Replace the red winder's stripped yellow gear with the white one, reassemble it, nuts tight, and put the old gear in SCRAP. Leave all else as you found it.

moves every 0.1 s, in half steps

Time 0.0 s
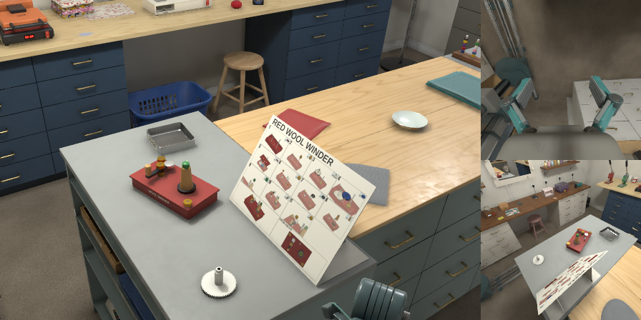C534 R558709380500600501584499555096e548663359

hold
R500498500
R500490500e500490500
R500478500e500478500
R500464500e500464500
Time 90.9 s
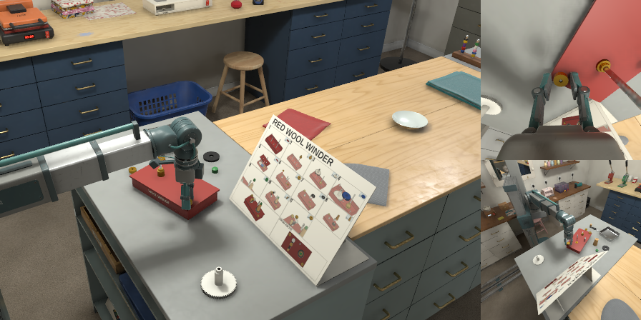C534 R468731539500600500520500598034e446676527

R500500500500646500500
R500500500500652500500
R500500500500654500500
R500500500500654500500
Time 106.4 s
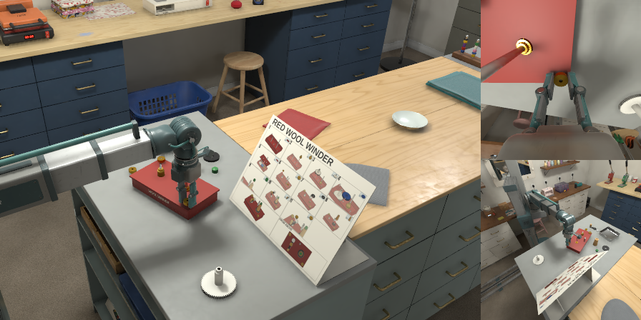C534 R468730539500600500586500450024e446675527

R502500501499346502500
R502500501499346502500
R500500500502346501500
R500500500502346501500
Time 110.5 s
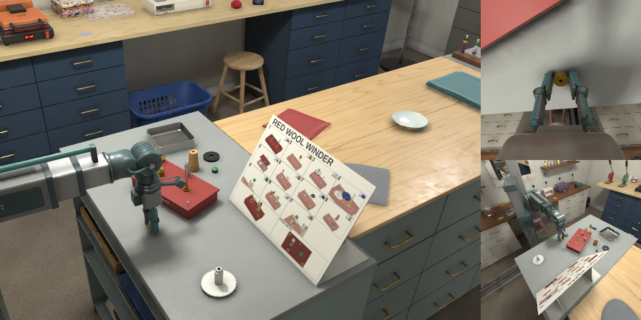C534 R443743525500600500549500413035e421686513

hold
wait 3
R500492500
R500484500
R500472500
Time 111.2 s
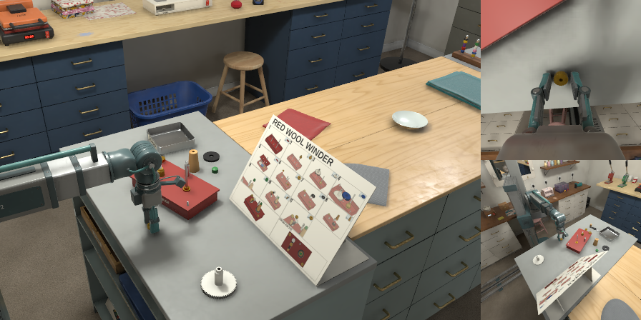C534 R443741525500600500549500413036e421685513

R499462502500502500500
R499446514500514500500
R499434532500532500500
R500430562500560500500
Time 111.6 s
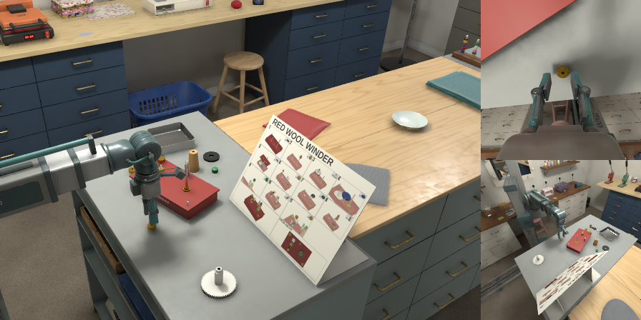C534 R443733527500600500543500410036e421678515

R498434588500586500500
R497446612500606500500
R498456622500618500500
R497466626502622501500
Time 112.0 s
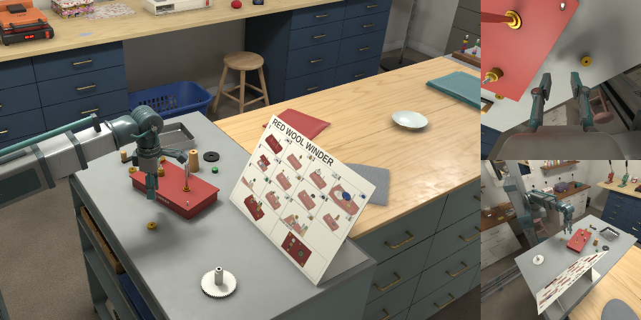C534 R443723544501600499489500401036e422670530

R496472628502624501500
R496480628502624501500
R496486628500626500500
R496492628500626500500
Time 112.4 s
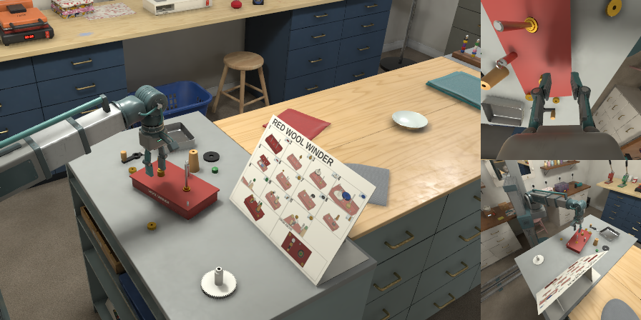C534 R442719565500600499426500433036e424666549

R497500626500624500500
R496508624503620500500
R496518614503612500500
R497524589501588498500
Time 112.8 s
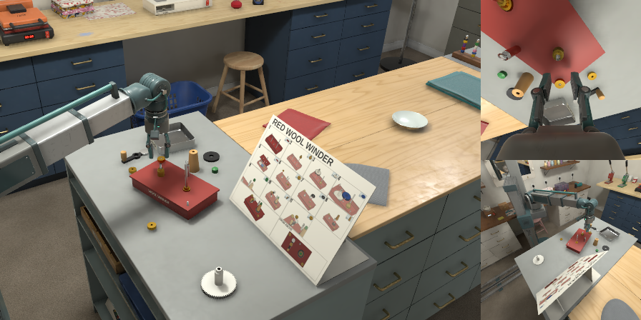C534 R442720586500600500400500496036e425666568

R500528562500560500500
R500526534500534500500
R500520517
R498512506
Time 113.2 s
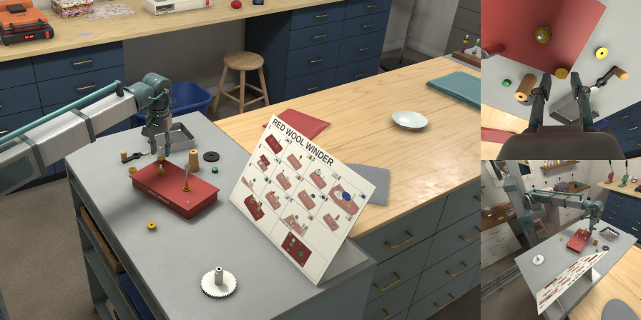C534 R441725594500600499403500523036e425670576

hold
hold
R500502500500502500500
hold
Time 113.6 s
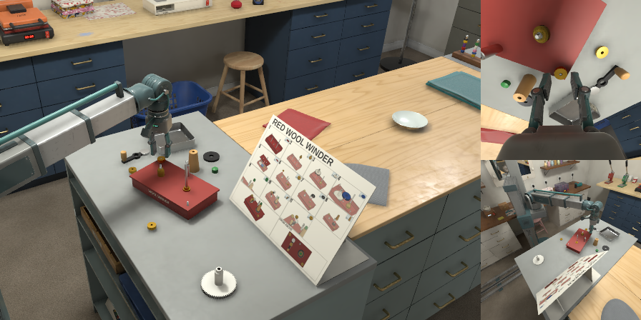C534 R441725594500600500403500524036e425671576

hold
hold
R500508500
R500518500
R500528500
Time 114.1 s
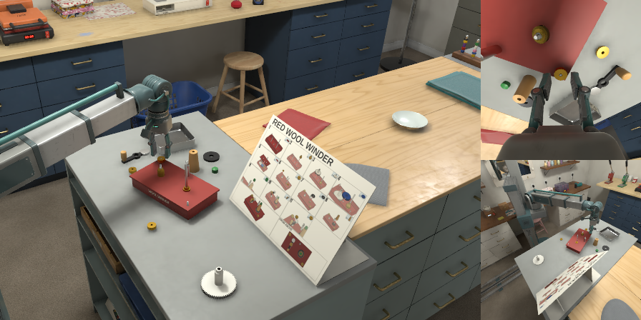C534 R441727594500600499403500525036e425672576

R500528500
R500522500
R500514500500500500479
R500508500
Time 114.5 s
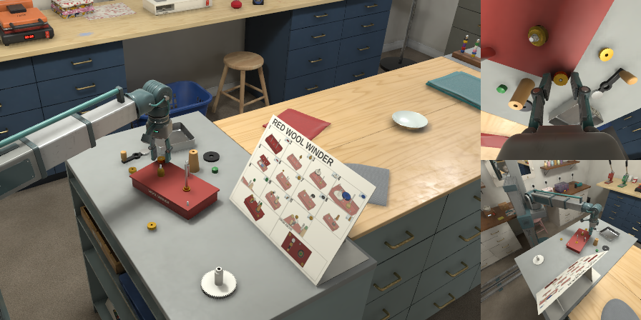C534 R441731594500600499403500525036e425675576

hold
hold
hold
hold
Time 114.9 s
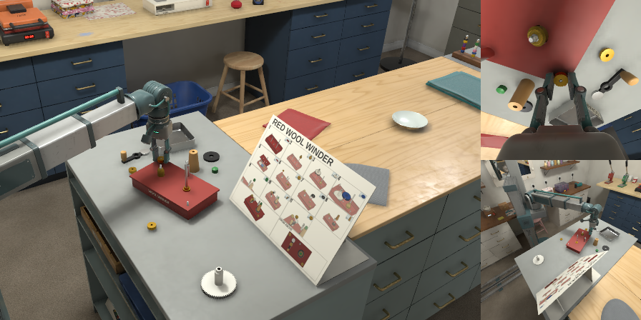C534 R441731594500600499403500525025e425676576

R500502500500492500500
R500502500502450501500
R500502500502402501500
R500502500502366501500
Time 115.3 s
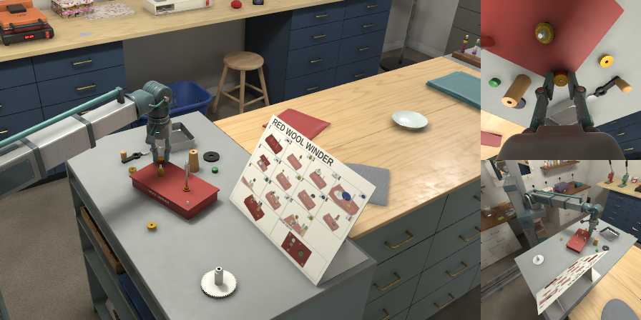C534 R441731594500600500400500502025e425676576

R500502500500352500500
R500502500500348500500
R500502500500346500500
R500502500500346500500
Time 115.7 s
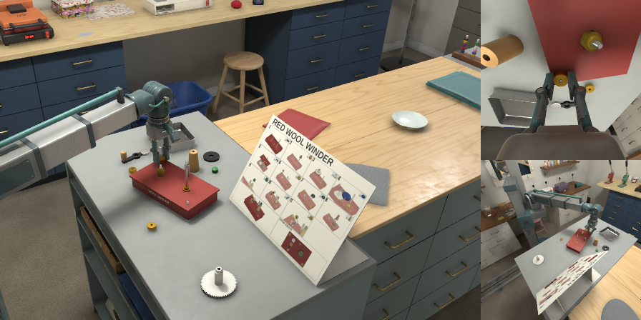C534 R441731594500600500434500425025e425676576

R500502500500346500500
R500502500500346500500
R498502499500346500500
R498502499500346500500
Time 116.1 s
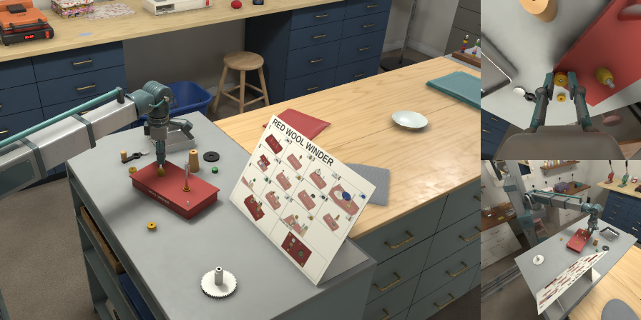C534 R441731594500600500516500401025e425676576

R498502499500346500500
R498502499500346500500
R498502499500346500500
R498502499500346500500
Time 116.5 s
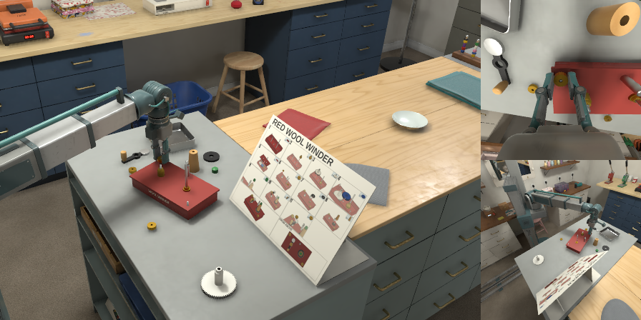C534 R441731594500600500587500450025e425676576

R498502499500346500500
R498502499500346500500
R500502500500346500500
R500502500500346500500
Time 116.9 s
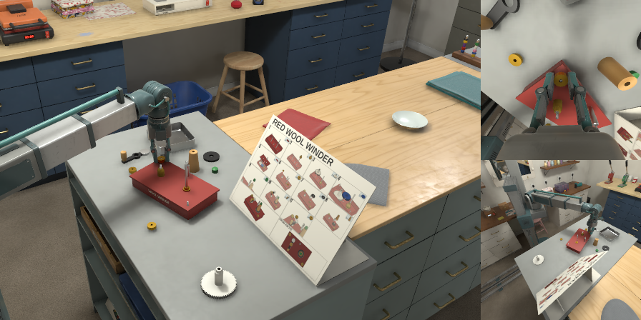C534 R441731594500600500593500536025e425676576

R500502500500346500500
R500502500500346500500
R500502500500346500500
R500502500500346500500
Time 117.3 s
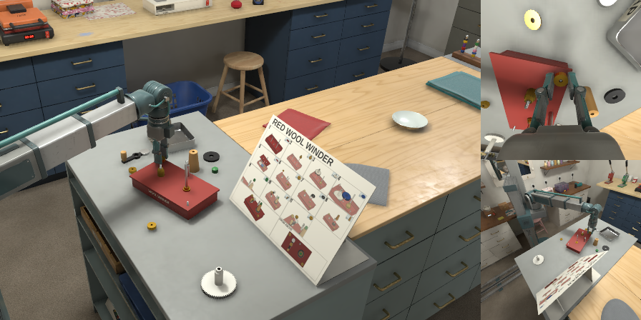C534 R441731594500600500530500595025e425676576

R500502500500354500500
R500502500500394500500
R500502500500442500500
hold
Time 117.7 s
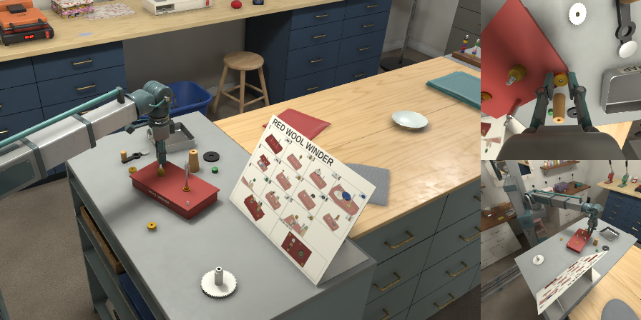C534 R441731594500600500465500594025e425675576

hold
hold
hold
R500502500500502500510
R500502500500510500509
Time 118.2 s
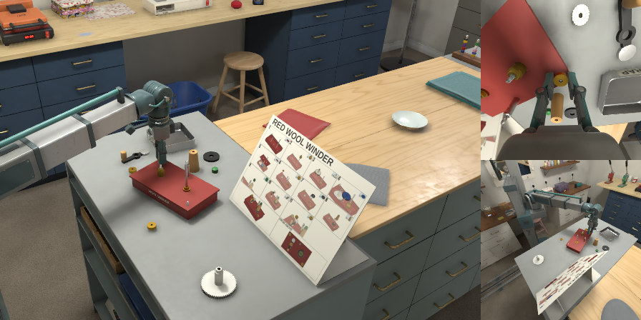C534 R441731594500600500463500593025e425675576

R500502500500550500500
R500500500500596500500
R500500500500634500500
R500500500500648500500
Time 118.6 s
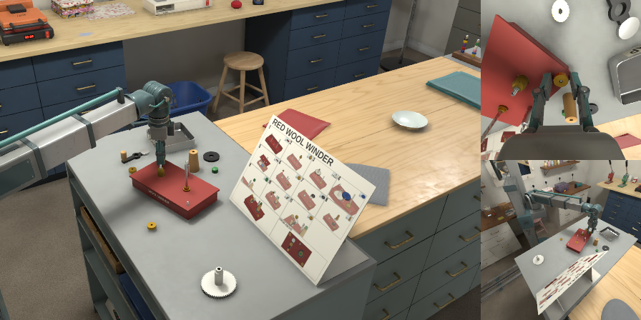C534 R441731594500600500505500600034e425676576

R500500500500652500500
R500500500500652500500
R500500500498654499500
R500500500498654499500
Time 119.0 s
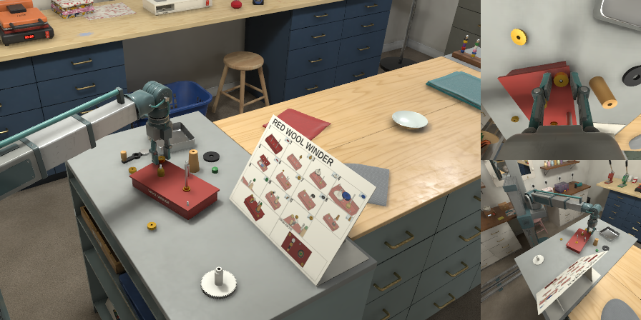C534 R441731594500600500580500559034e425676576

R500500500500654500500
R500500500500654500500
R500500500500654500500
R500500500500654500500
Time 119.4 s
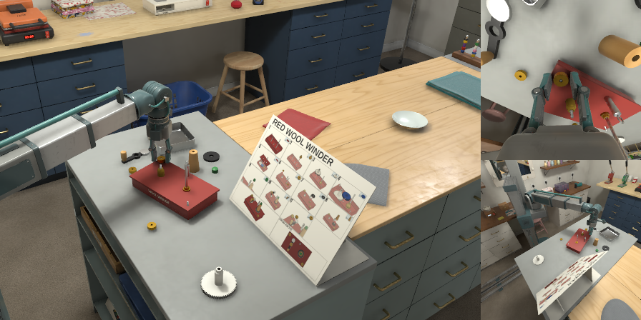C534 R441731594500600500597500475034e425676576

R500500500500654500500
R500500500500652500500
R500500500500652500500
R500500500500654500500
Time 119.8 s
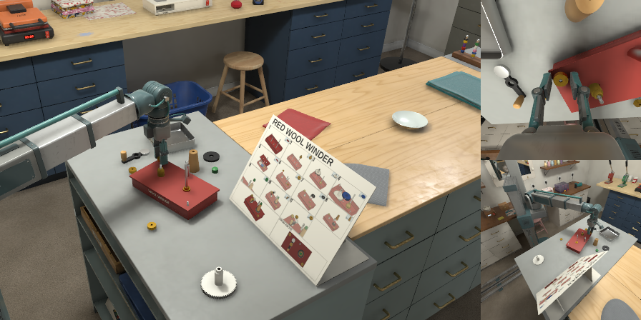C534 R441731594500600500541500409034e425676576

R500500500500654500500
R500500500500654500500
R500500500500654500500
R500500500500654500500
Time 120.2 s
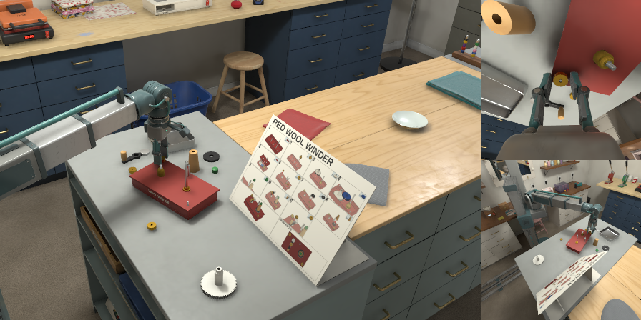C534 R441731594500600500455500411034e425676576

R500500500500654500500
R500500500500652500500
R500500500500652500500
R500500500500644500481
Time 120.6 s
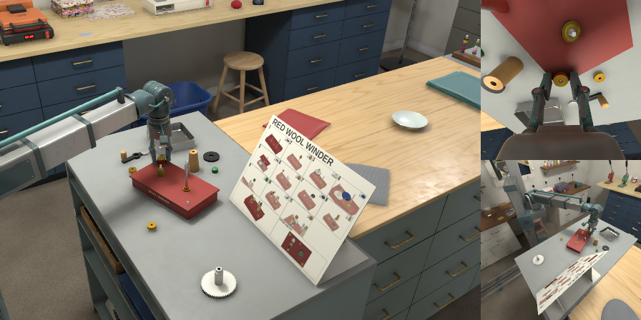C534 R441731594500600500402500478034e425676576

R500500500500604500500
R500500500500548500500
R500500500500470500500
R500500500500408500500
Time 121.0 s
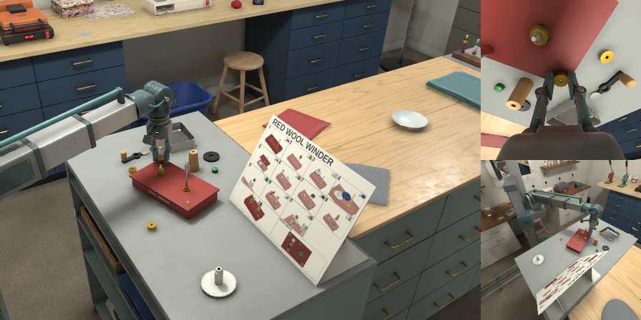C534 R441731594500600500401500517025e425676576

R500500500500368500500
R500500500500352500500
R500500500500348500500
R500500500500348500500
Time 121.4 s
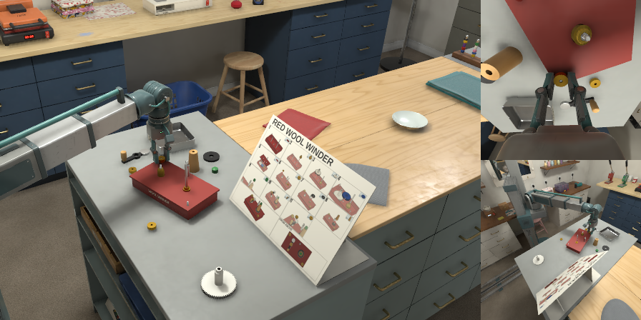C534 R441731594500600500419500441024e425676576

R500500500500346500500
R500500500500346500500
R498500499500346500500
R498500499502346501500
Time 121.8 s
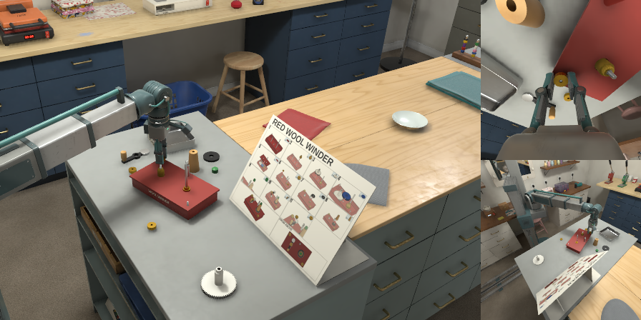C534 R441731594500600500495500400024e425676576

R498500499502346501500
R498500499502346501500
R498500499500346500500
R498500499500348500500
